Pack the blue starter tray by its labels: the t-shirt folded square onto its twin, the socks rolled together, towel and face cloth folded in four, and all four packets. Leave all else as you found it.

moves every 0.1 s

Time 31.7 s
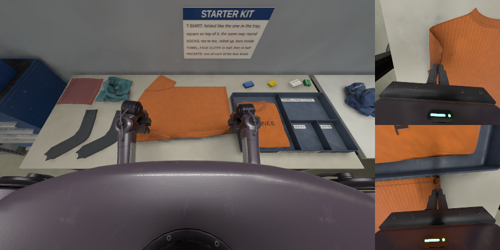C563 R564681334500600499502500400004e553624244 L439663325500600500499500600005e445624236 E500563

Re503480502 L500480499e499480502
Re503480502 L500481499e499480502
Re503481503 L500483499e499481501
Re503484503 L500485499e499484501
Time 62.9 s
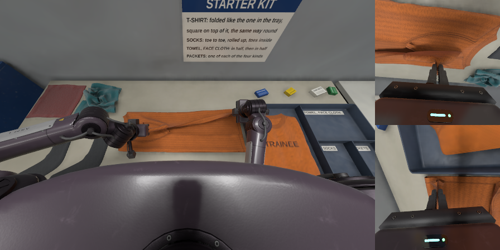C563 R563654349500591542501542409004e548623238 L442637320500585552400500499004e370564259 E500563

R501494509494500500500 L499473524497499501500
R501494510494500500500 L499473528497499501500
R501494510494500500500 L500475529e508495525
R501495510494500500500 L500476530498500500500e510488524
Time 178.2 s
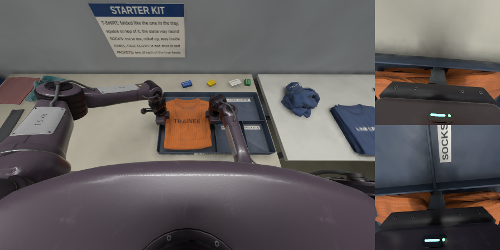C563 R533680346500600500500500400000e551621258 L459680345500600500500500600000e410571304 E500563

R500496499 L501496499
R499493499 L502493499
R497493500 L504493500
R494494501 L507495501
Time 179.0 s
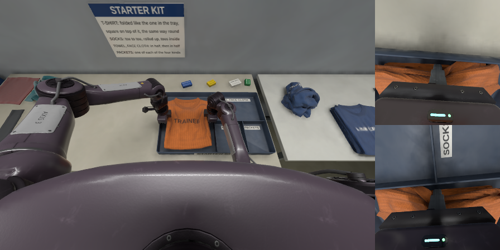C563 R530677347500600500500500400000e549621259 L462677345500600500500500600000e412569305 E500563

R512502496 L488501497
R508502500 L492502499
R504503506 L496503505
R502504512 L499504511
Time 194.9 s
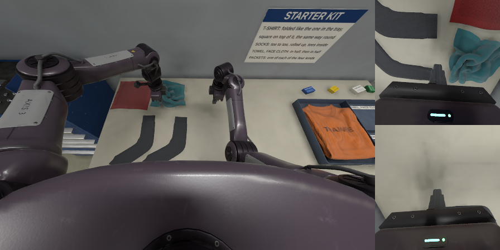C563 R535652366500600500500500400000e547612278 L457652364500600500500500600000e417556309 E500563

B502535500
B502532500
B502528500
B501524501
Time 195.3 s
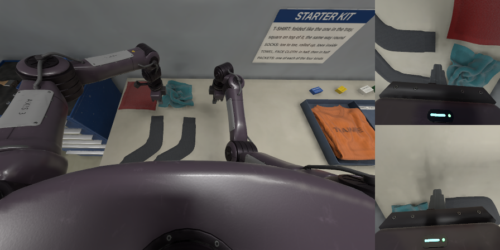C563 R536652366500600500500500400000e546612278 L457652364500600500500500600000e417556309 E500563

B501521501
B501517500
B501513500
B501509500
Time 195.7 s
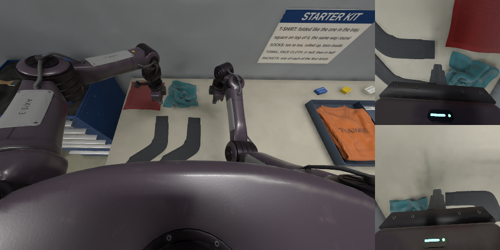C563 R536652366500600500500500400000e545612278 L457652364500600500500500600000e416556309 E500563

hold
hold
hold
hold
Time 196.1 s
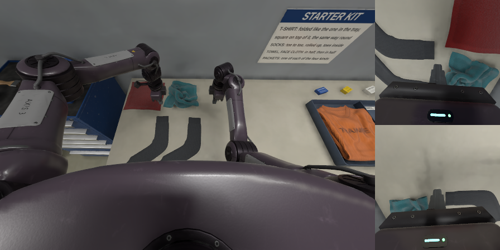C563 R535652366500600500500500400000e544612278 L456652364500600500500500600000e414556309 E500563

hold
hold
L498506493500499500510
L497513486500499500525
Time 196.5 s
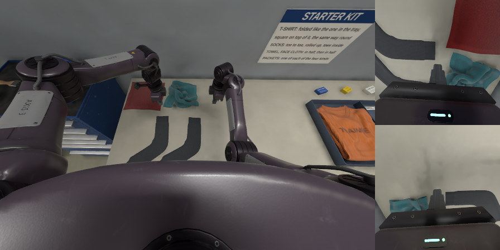C563 R535652366500600500500500400000e544612278 L456653363500600500500500600000e414557309 E500563

L495521481500499500500
L494528479501498500540
L495532480501497500500
L496533485
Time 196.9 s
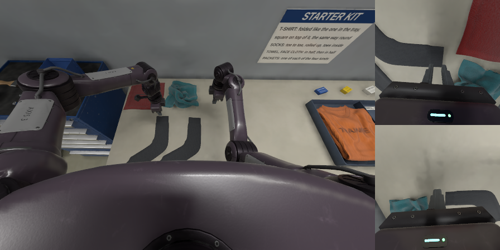C563 R535652366500600500500500400000e544612278 L454665355500600500497500600020e409563306 E500563

L498535490500499500500
L499535494
L500529496
L500520497
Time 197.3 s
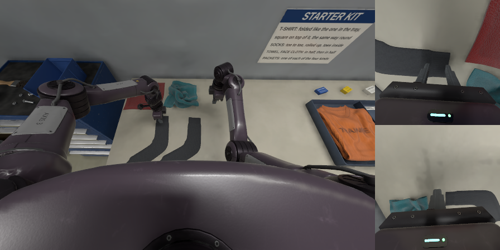C563 R535652366500600500500500400000e544612278 L453681352500600500496500600040e412571305 E500563

L500510498
hold
hold
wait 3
L501498499
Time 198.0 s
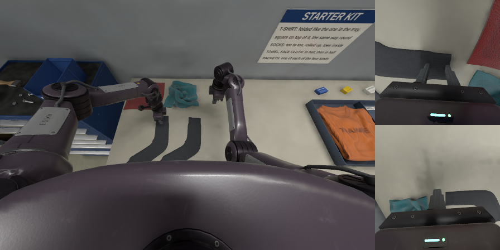C563 R535652366500600500500500400000e544612278 L453683353500600500496500600040e413572305 E500563

hold
hold
hold
L501500499
L500501499
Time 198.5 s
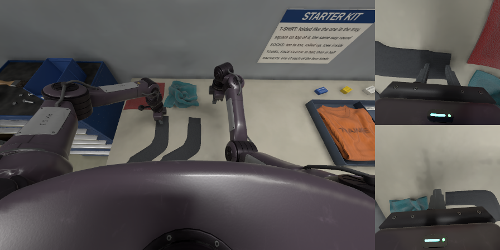C563 R535652366500600500500500400000e544612278 L453683353500600500496500600040e413572305 E500563

L500501498
L500501498
hold
L500501499
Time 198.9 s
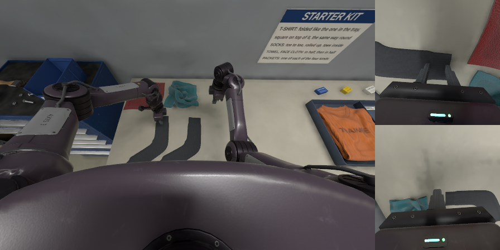C563 R535652366500600500500500400000e544612278 L453683353500600500496500600040e413573305 E500563

hold
L500501499
L500501499
L500501498
L500501499
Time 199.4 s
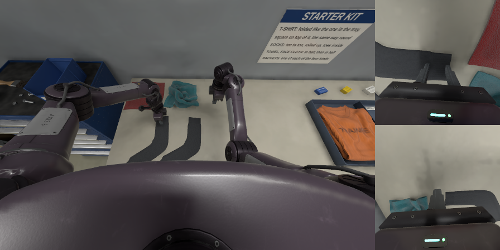C563 R535652366500600500500500400000e544612278 L453684353500600500496500600040e413573305 E500563

hold
L500501498500500500492
L500502497
L500502496500500500490
L500502495
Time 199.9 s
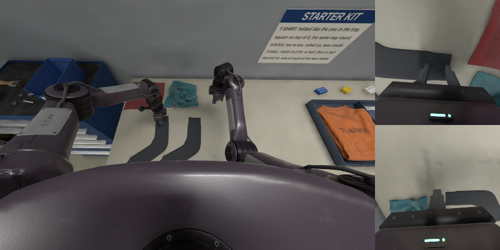C563 R535652366500600500500500400000e544612279 L453684353500600501496499600040e413573305 E500563

L500501494
L500502495500500500490
L500502495499500500490
L500501495499500500490
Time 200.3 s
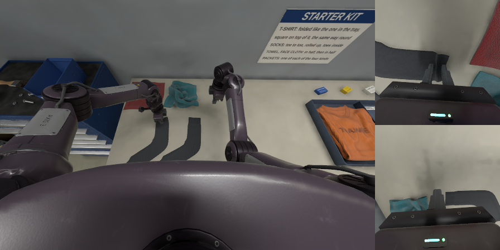C563 R535652366500600500500500400000e544612279 L453684352500600500496500600020e412573304 E500563

L500502494500500500490
L500502494500500500494
L500502494500500501495
hold
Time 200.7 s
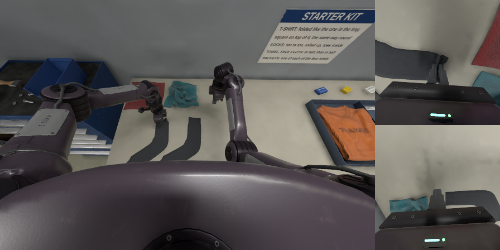C563 R535652366500600500500500400000e544612279 L453684350500600501496499600004e411573304 E500563

L500502497499500500500
hold
hold
hold
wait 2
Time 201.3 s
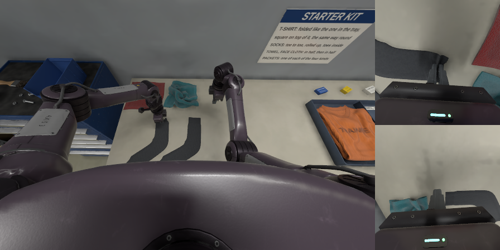C563 R535652366500600500500500400000e544612279 L453684350500600500495500600004e411573304 E500563

R503499498 L500495494
R506499496500501500510 L500486489
R509499494500501500509 L499474486
R510499493500501500513 L499466483
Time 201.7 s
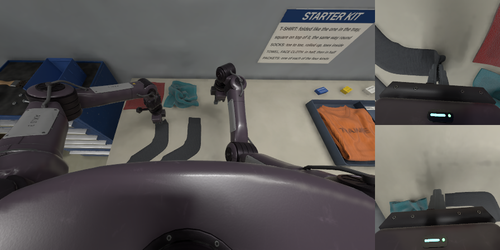C563 R537652365500600500499500400000e544613277 L453678346500600500496500600004e407570302 E500563

R511498493500502500500 L500463481
R512499493500502500518 L500464481
R512500494500502500500 L500465481
R511500494500502500505 L500465481e488483496
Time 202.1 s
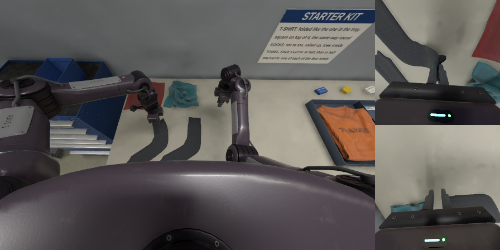C563 R543652362500600500496500400023e545614275 L453661338500600500496500600004e398563299 E500563

R511499494 L500465480500501501500
R511499494500500500505 L500464479501501500500e489479495
R511500494 L500462478502501500500e489469495
R511501493500500500504e503499500 L500461477503501500500e491462495
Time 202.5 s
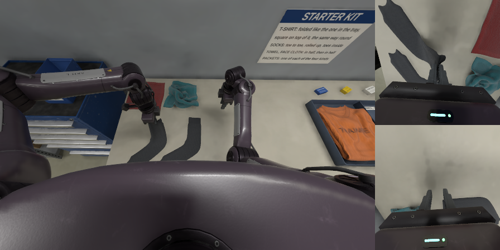C563 R548653360500600500496500400032e546615273 L453645329500600503497497600004e392553296 E500563

R512501494e503502498 L500462477e493461494
R511501494501500500505 L500463477502501500500e495464492
R511501494 L500465478503501501500e496467491
R510501494500500500504 L500469478503501501500e495473490
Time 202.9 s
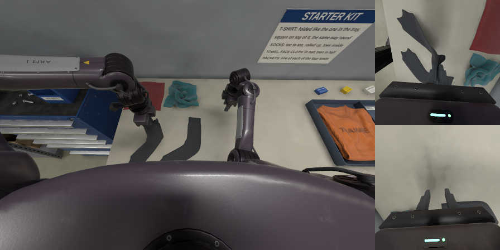C563 R552653358500600500495500400041e546616271 L453629319500600508498492600004e388536292 E500563

R510500494 L501474480502501500500e498478491
R509501493500500500504 L503479483501501500500e501480494
R509502491 L513482484e509483503
R510502490500500500504 L526484485500501500500e521482513
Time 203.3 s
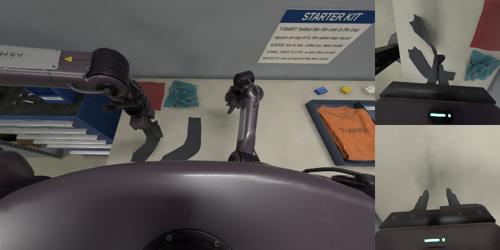C563 R557654355500600500495500400049e547617270 L457620312500600510499490600004e389528290 E500563

R510502491 L538486486e533482521
R509502491500500500503 L545488488500502500500e542480524
R507501493 L546492491e546484523
R504500495 L544496495500501500500e545491521
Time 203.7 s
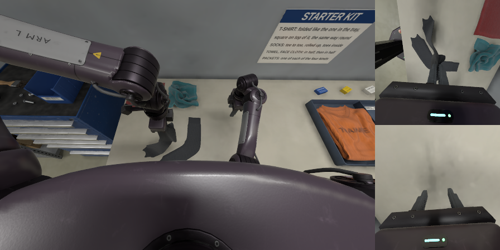C563 R559655352500600500495500400052e546618267 L475616308499600510502490600004e405519299 E500563

L543502498500501500500
L542507500500502500500
L541512502
R500499499 L539516504
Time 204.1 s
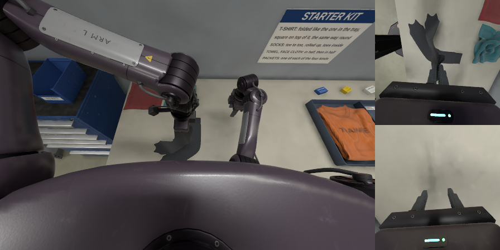C563 R559654352500600500495500400052e546618266 L491619309499600510503491599004e425520307 E500563

L532519504500501499500
L523521505500502499500e525513507
L514524508499501500500e520512505
L509526510498500500500
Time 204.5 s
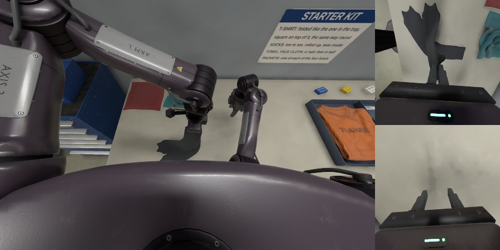C563 R559654352500600500495500400052e546618266 L503630313499600508505492600004e437526311 E500563

L506530514497500499500
L505533517497500499500
L504536519497500500500
L504536521498500500500
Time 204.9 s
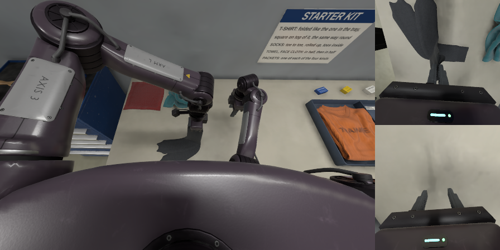C563 R559654352500600500495500400052e546618266 L505643319499600503505497600004e442536313 E500563

L503536521498500499500
L502535520498500499500e513522501
L501534519
L501533519499500500500
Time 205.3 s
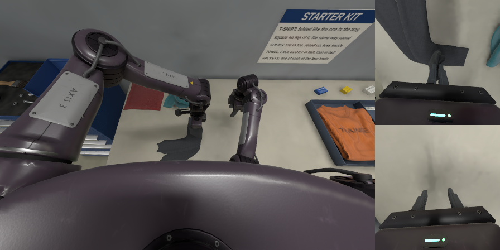C563 R559655352500600500495500400052e546618266 L507659329500600500505500600004e448546314 E500563

L501533519
L502532519
L501532519e512536494
L500531519e509539491
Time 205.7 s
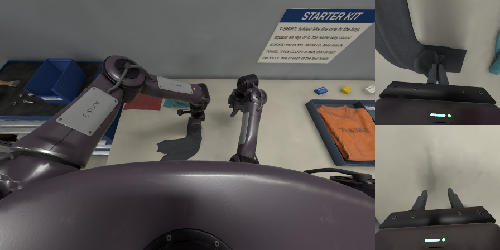C563 R559655352500600500495500400052e546618266 L508676339499600499505501600004e454559312 E500563

L498525515e510533491
L499517511e510523491
L499509505e506513494
hold
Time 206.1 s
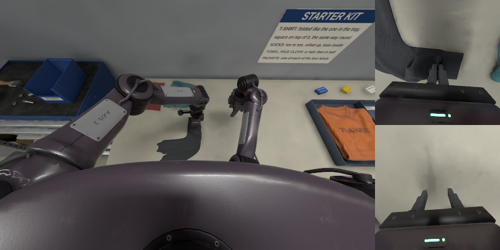C563 R559654352500600500495500400052e546618266 L507683343499600499505501600004e457570309 E500563

hold
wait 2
L498500499
R498499499 L497500499
hold
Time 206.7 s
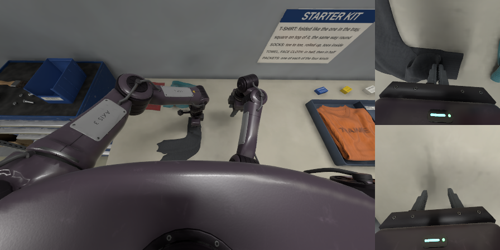C563 R559655352500600500495500400052e546618266 L507683343499600499505501600004e457570309 E500563

hold
hold
L499499500500500500508
L498499503500500500533
L498499507
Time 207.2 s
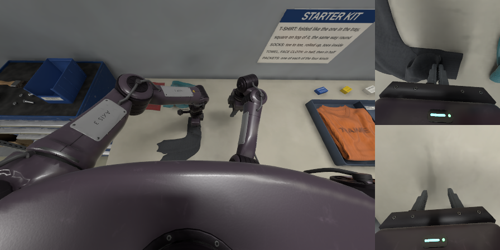C563 R559655352500600500495500400052e546618266 L507683344499600499505501600010e457570309 E500563

L498499510501500500540
L499497509501500500526
L499494506
L497489503
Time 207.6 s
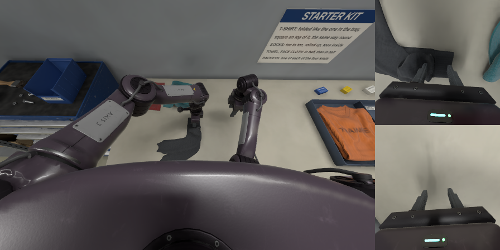C563 R559655352500600500495500400052e546618266 L507682348499600500505500600050e459570308 E500563

L496484501
L495478501
L494474500
L494476499
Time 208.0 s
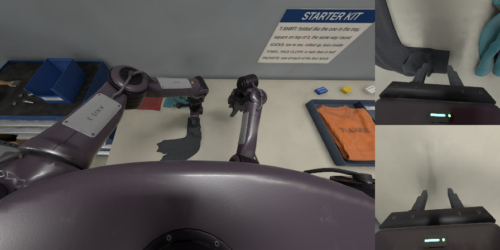C563 R559655352500600500495500400052e546618266 L505673349499600500505500600050e454564311 E500563

L496481498
L497489498
hold
hold
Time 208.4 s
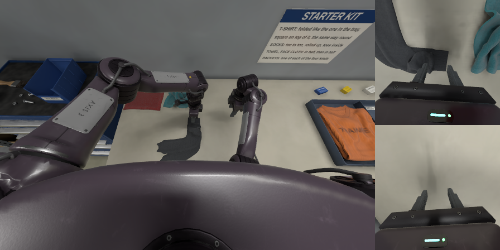C563 R559655352500600500495500400052e546618266 L504668349499600500505500600050e451560312 E500563

hold
R496500499 L491494498
R492501499 L482489497
R487504498 L472484495
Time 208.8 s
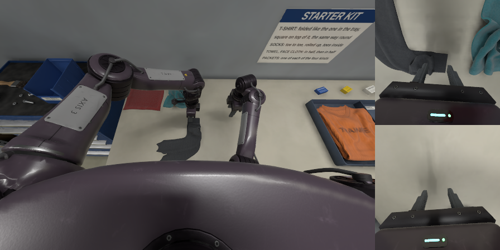C563 R558655352500600500495500400052e545618266 L500666349499600500505500600050e447558313 E500563

R483505498 L464481493e465482504
R480506498 L461479493e462480501
R478507499 L462480491e463483499
R476508499 L462481491e463485496
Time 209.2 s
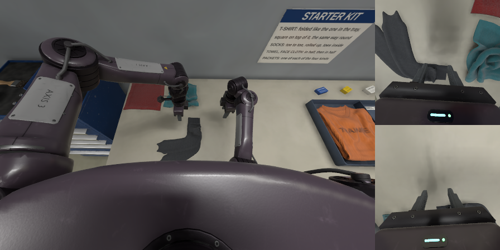C563 R549658352500600500495500400052e546619264 L483656345500600500505500600050e430550314 E500563

R475508499 L462482491e463487493
R474508499 L462483491e466485491
R473509498 L461485490e467486489
R470509498 L461485489
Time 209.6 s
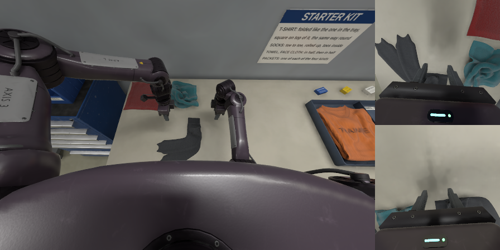C563 R537663351500600500495500400052e545619263 L466650342500600500505500600050e413544309 E500563

R468510498 L462486488499500500506
R465510499 L462486488
R463511499 L461487487
R460512499 L461488486
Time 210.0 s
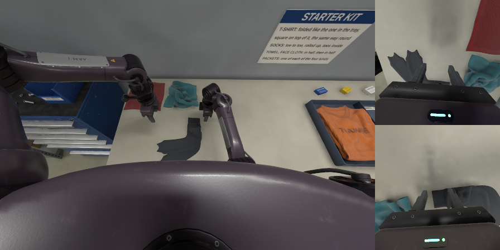C563 R521669351500600500495500400052e545619265 L449644336500600500504500600056e398540301 E500563

R459511499500500500497 L462489486500500500504
R466509499500500500497 L470491488
R476506499 L479494491e488495487
R489503499 L490497495
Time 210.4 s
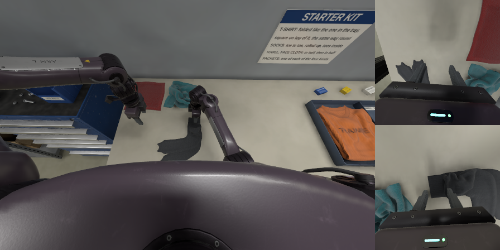C563 R508672351501600500495500400049e543617269 L438641332500600500505500600060e388537291 E500563

hold
hold
hold
hold
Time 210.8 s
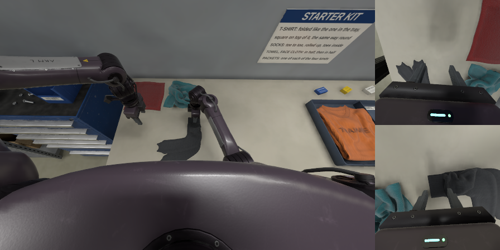C563 R508672351500600500495500400049e542617268 L437640332500600500505500600060e387537290 E500563

hold
hold
hold
R502500499 L503499499
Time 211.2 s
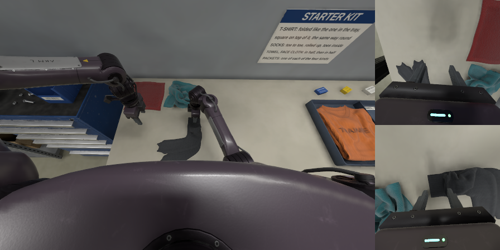C563 R508672351501600500495500400049e542617268 L437641332500600500505500600060e387537290 E500563

R503500499
hold
hold
hold
R500503495499500500507
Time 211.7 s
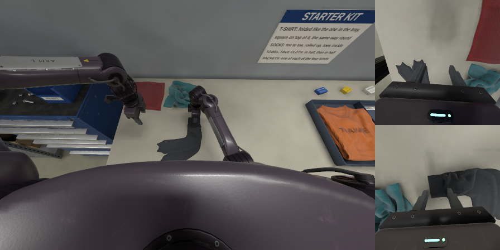C563 R508672351501600500495500400049e543617268 L438641332500600500505500600060e387537291 E500563

R499508492498500500513
R499514492497500501500
R499518494497500501500
R500516496498500500500
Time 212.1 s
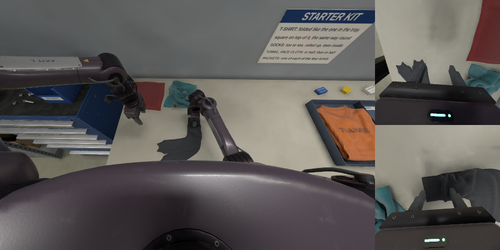C563 R507678348500600496495496400062e542617268 L438641332500600500505500600060e387537291 E500563

R501512498
R502506499
hold
hold
hold
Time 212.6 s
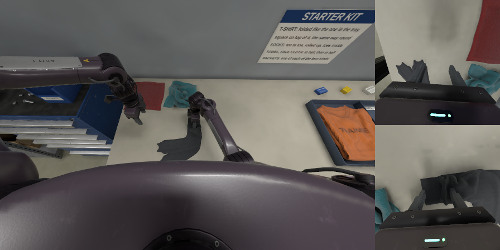C563 R507681348500600495495495400062e543617269 L438641332500600500505500600060e387537291 E500563

hold
R501500499
R501501499
R501502499
R501502499
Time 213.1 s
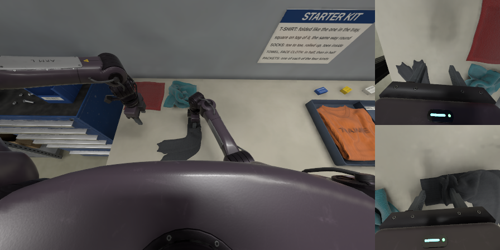C563 R507682348500600495495495400062e543617269 L438641332500600500505500600060e387537291 E500563

R501501499
R501501499
R501502499
R501502499
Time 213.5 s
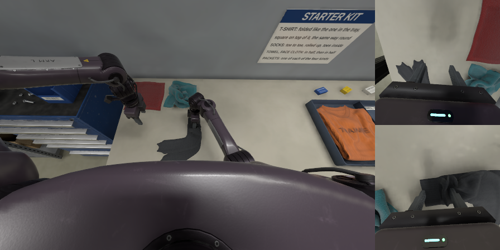C563 R507683348500600495495495400062e543617269 L438641332500600500505500600060e387537291 E500563

R501502499
R501502499
R501502499 L501499499
hold
R501502498500500500493
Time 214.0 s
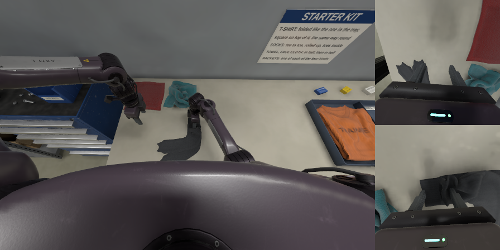C563 R507684349500600496495496400062e543617270 L438640332500600500505500600060e387537291 E500563

R501502496
R501502495499500500486
R501502494
R501502493499500500484
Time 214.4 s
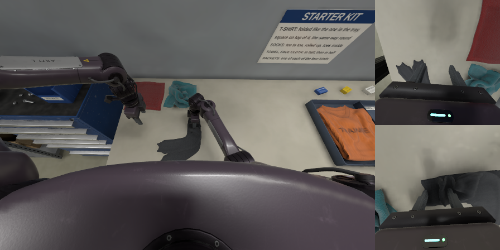C563 R507684348500600495495495400048e543617269 L438641332500600500505500600060e387537291 E500563

R501502494
R501502494500500500492
R501502494
R501502494499500500493
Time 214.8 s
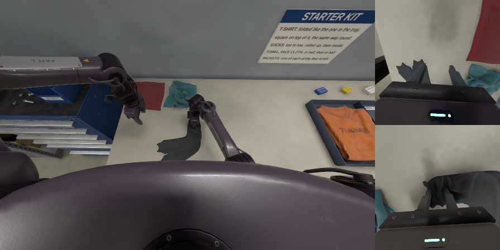C563 R507684346500600496495496400033e544618267 L438640332500600500505500600060e387537291 E500563

R501502494
R501502494500500500493
R501502494
R501502494500500500493
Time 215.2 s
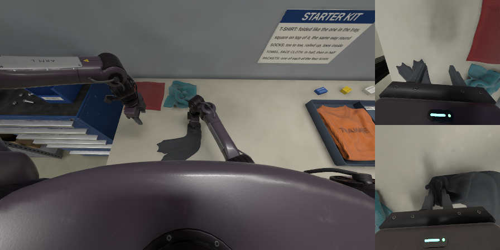C563 R507684345500600496495496400019e544618266 L438640332500600500505500600060e387537291 E500563

R501502494
R501502494499500500486
R501502493
R501503494
